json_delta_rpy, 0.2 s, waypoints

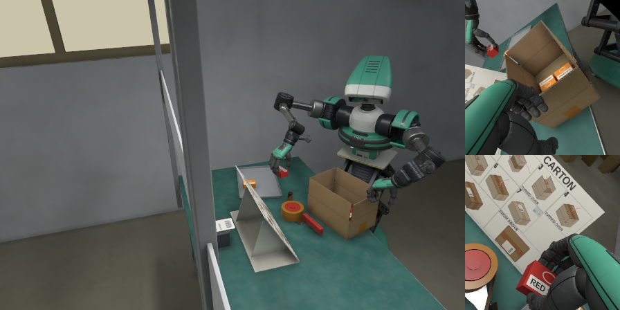R 599 -157 203, 2 4 -100, 97 -23 1, 40, tips 16 19 124, 21 75 125, 4 74 125, -13 73 122, -27 72 110. L 567 322 218, 1 0 -100, 25 97 0, 40, tips 15 -19 124, 21 -74 126, 4 -74 125, -12 -75 121, -27 -77 110. Base. Camera 1767 699 1021, -62 -64 -45, -70 71 -5

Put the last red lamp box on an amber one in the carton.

{"right": {"position": {"x": -28.0, "y": 89.7, "z": 38.1}, "rotation": {"roll": 0.2, "pitch": 0.3, "yaw": 25.0}, "grip": 0.27, "thumb": {"thumb_x": -2.0, "thumb_y": 14.0, "thumb_z": -3.0}, "index": {"index_x": -0.1, "index_y": -7.5, "index_z": -1.1}, "middle": {"middle_x": 0.1, "middle_y": -2.9, "middle_z": -0.6}, "ring": {"ring_x": 0.5, "ring_y": -2.4, "ring_z": -0.7}, "little": {"little_x": 0.0, "little_y": -0.2, "little_z": 0.0}}, "left": {"position": {"x": 0.3, "y": -0.8, "z": 0.2}, "rotation": {"roll": -0.1, "pitch": 0.2, "yaw": -0.6}, "grip": 0.43, "thumb": {"thumb_x": -0.1, "thumb_y": -0.3, "thumb_z": 0.0}, "index": {"index_x": -0.1, "index_y": -0.4, "index_z": -0.1}, "middle": {"middle_x": 0.0, "middle_y": -0.5, "middle_z": 0.0}, "little": {"little_x": -0.1, "little_y": -0.1, "little_z": 0.0}}, "base": {"forward": 0.0, "left": 0.2, "turn_left": 0.0}}
